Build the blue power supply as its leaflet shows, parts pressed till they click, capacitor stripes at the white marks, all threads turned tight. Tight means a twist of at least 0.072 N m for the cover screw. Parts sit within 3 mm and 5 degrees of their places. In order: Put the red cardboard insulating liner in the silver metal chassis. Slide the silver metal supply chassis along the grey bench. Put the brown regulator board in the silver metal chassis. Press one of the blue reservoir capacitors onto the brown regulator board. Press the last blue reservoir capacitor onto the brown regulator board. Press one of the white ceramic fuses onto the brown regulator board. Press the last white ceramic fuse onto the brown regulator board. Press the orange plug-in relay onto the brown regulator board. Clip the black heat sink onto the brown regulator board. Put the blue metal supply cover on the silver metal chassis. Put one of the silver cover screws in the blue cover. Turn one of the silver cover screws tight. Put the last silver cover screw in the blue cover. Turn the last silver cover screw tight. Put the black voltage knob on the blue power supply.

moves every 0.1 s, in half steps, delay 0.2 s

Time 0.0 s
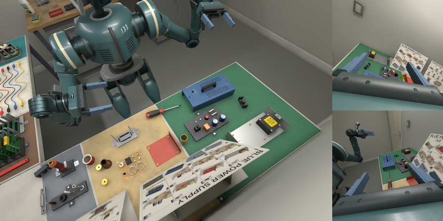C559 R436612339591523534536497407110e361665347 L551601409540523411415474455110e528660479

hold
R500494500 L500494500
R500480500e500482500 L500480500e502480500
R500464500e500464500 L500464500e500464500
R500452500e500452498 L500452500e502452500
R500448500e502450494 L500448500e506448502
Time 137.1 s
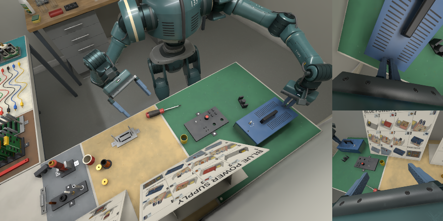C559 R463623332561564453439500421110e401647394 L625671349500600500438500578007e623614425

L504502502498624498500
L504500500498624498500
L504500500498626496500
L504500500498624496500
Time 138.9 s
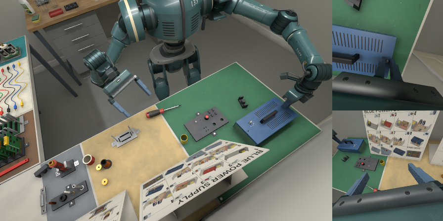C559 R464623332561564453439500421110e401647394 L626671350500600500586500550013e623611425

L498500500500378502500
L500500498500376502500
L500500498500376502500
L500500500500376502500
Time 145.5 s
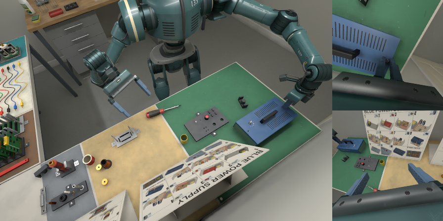C559 R464623332561564453439500421110e401647394 L626671350500600500575500566013e623611425

L500500500500376502500
L500500500500376502500
L500500500500376500500
L500500500500376500500
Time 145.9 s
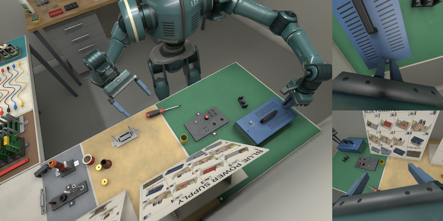C559 R464623332561564453439500421110e401647394 L626671350500600500507500600013e623612425

L500502500500376502500
L500500500500378502500
L500500500500376502500
L500500500500376502500
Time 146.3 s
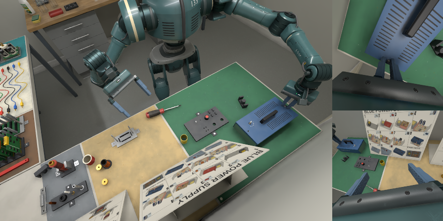C559 R464623332561564453439500421110e401647394 L626671350500600500420500560013e623613425

L500500500500376502500
L500500500500376502500
L500500500500376502500
L500500500502376502500
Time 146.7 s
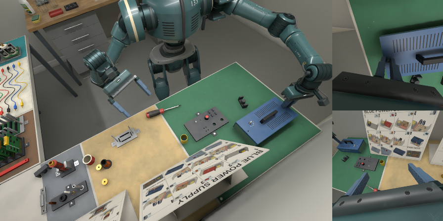C559 R464623332561564453439500421110e401647394 L626671350500600500403500476013e623615425

L500500500502376500500
L500500500502376500500
L498502500500376502500
L500500500500376502500
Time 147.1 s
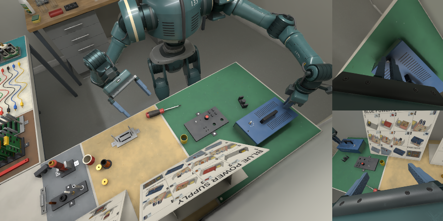C559 R464623332561564453439500421110e401647394 L626671350500600500458500409013e622616425

L500500500500374502500
L500500500500376502500
L500502502500378500500
L500500500502386500500
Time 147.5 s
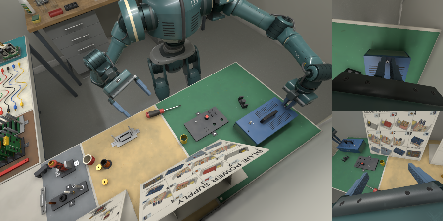C559 R464623332561564453439500421110e401647394 L626671350500600500535500406013e621618425

L498500498500424502500
hold
hold
hold
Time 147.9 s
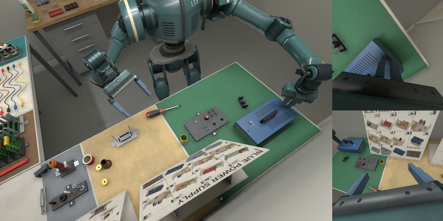C559 R464623332561564453439500421110e401647394 L626671349500600500590500456013e621620424

L500500500500516500486
L500500500500536500500
L502500500500572498500
L502500500500604498500
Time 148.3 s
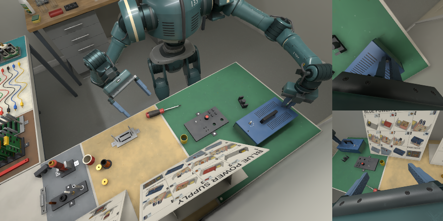C559 R464623332561564453439500421110e401647394 L625671350500600500587500451009e621620425

L502500500500620498500
L502500500500624498500
L502500500498624498500
L502500500498622498500
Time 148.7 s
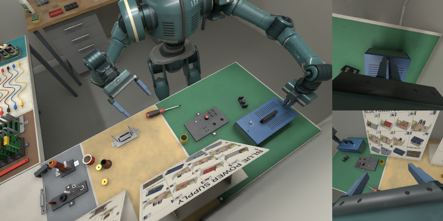C559 R464623332561564453439500421110e401647394 L625671350500600500531500405007e621618424

L502500500498624498500
L502502500498624498500
L502502500498626498500
L502502502498626498500
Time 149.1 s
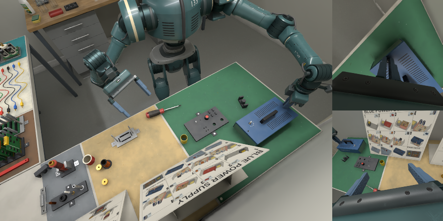C559 R463623332561564453439500421110e401647394 L625671349500600500446500416007e622616425

L502502502498626498500
L502502502498626498500
L502502502498624498500
L502502502498622498500
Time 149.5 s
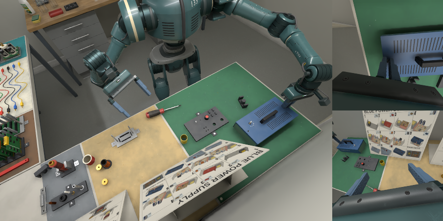C559 R463623332561564453439500421110e401647394 L625671349500600500401500490007e622615425

L502502502500624498500
L502502502500624498500
L504502502500624498500
L504502500498624498500
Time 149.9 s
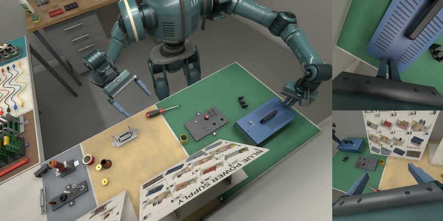C559 R463623332561564453439500421110e401647394 L625671349500600500422500563007e623613425

L504502500498624498500
L504502500498624498500
L504502500498624498500
L504502500498626498500
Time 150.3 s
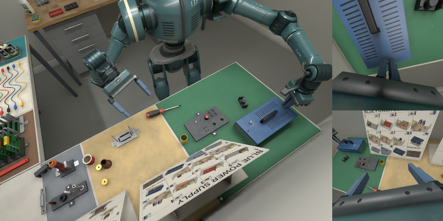C559 R463623333561564453439500421110e401647394 L625671350500600500511500599007e623612425

L504502500500624498500
L502502500498616498500
L502502500498574498500
L502502500498530498500
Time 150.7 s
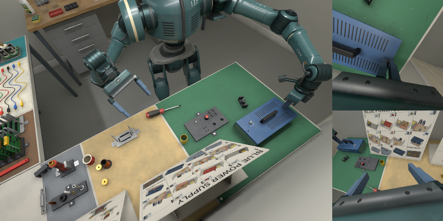C559 R463623332561564453439500421110e401647394 L625671350500600501584500554007e623611424

hold
hold
L502502500500484500510
L502502500500462500506
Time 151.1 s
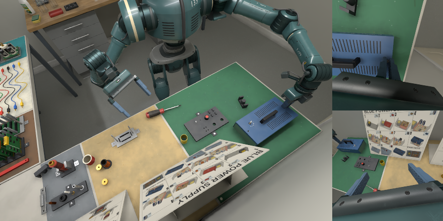C559 R463623332561564453439500421110e401647394 L625671350500600500594500534007e623611425

L502502500500428500500
L500502500500398502500
L498502500500384502500
L498502500500382502500
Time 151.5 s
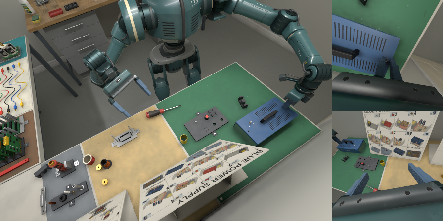C559 R464623332561564453439500421110e401647394 L626671350500600500576500565013e623611425

L498502500500380502500
L498502500500380502500
L498502500500380502500
L496502498500380502500
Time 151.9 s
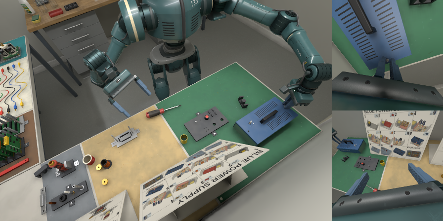C559 R464623333561564453439500421110e401647394 L626671350500600500501500600013e623612425

L498502498500380502500
L498502500500380502500
L500500500500380502500
L498500498500380502500
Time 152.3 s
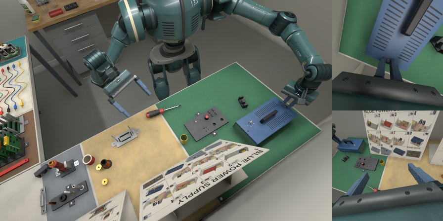C559 R464623332561564453439500421110e401647394 L626671350500600500425500566013e623613425

L500500498500380502500
L500500500500380502500
L502500502500382500500
L500500500500380500500
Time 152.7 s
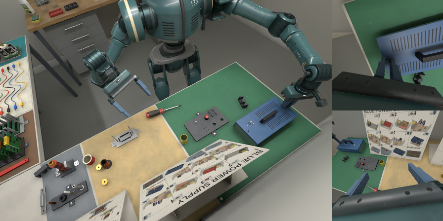C559 R463623332561564453439500421110e401647394 L626671349500600500401500486013e622614425

L500500500500380502500
L500500500500380502500
L500500500500382502500
L498500500500382502500
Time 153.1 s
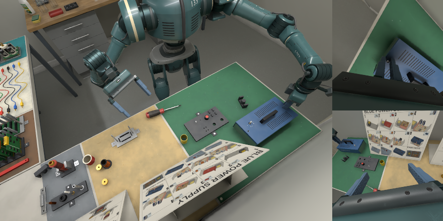C559 R464623332561564453439500421110e401647394 L626671350500600500447500415013e622616425

L500500500502380502500
L500500500502380502500
L500500500500380500500
L500502500500388500500
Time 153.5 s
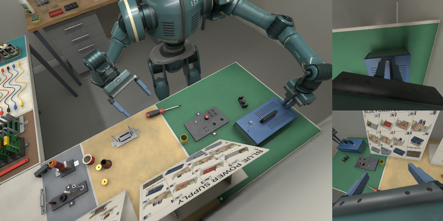C559 R464623332561564453439500421110e401647394 L626671350500600500519500402013e622617425

L500500500500428500500
hold
hold
hold
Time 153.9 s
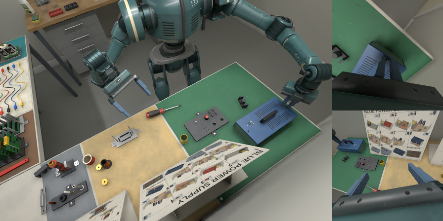C559 R464623333561564453439500421110e401647394 L626671350500600500580500440013e621619425

L500500500500516500486
L500500500500536500500
L502500500500572500500
L502500500500602500500
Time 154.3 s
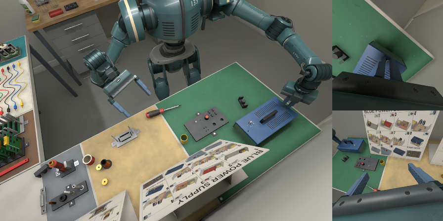C559 R464623332561564453439500421110e401647394 L625671350500600500576500435009e621619425

L502500500500618498500
L502500500500620498500
L502500500500622498500
L502500500498622498500
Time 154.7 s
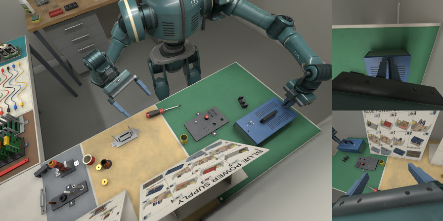C559 R463623332561564453439500421110e401647394 L625671350500600500514500401007e622617425

L502500500498622498500
L502500502500624498500
L502500502500622498500
L502500502498622498500
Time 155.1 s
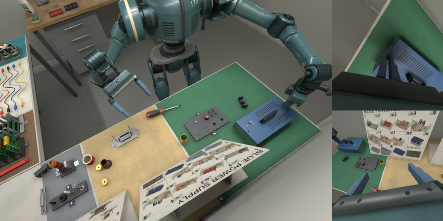C559 R463623332561564453439500421110e401647394 L625671349500600500433500426007e622616425

L502500502498622498500
L502500502498624498500
L502500502500622498500
L502500502500622498500
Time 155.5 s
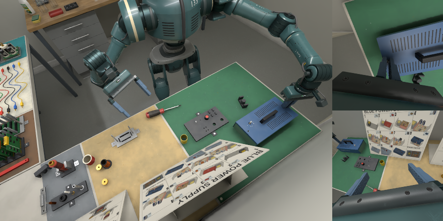C559 R463623332561564453439500421110e401647394 L625671349500600500400500505007e622614425

L504500502500622498500
L504500502500622498500
L504500502498624498500
L504500502498622498500
